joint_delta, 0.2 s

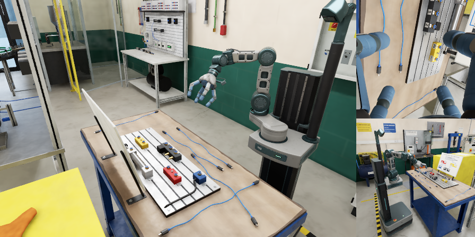R joints 118 -53 -7 112 -53 40 25, 325 -349 237, 67 2 -74, 56 -66 49, 102, tips 0 -59 157, 62 0 158, 0 62 158, -62 0 158. Torso joints 536. Base. Camera 1248 472 706, -61 -66 -43, -73 68 -1

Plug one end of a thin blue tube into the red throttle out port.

R458455451555593470346479t500512500i488500500m500488500r512500500 B500500500
